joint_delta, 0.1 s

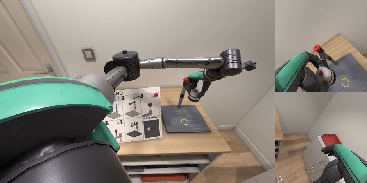R joints 32 93 -1 132 86 -81 43, 386 -299 388, 0 0 -100, 100 0 0, 96, tips 15 -12 123, 21 106 124, 4 106 125, -13 107 122, -28 104 102. L joints 89 40 -83 95 52 -107 105, 550 215 262, -1 1 -100, -54 -84 0, 42, tips 15 -16 124, 24 -73 125, 6 -73 125, -10 -43 56, -22 -42 51. Torso joints 322. Base. Head 52 36. Camera 78 69 592, 47 63 -61, 78 -62 -4

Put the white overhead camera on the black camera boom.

R508502491500501502500500 L507499506500505492495502t500500500i500499500m500499500r500501500l501501501 B500500500
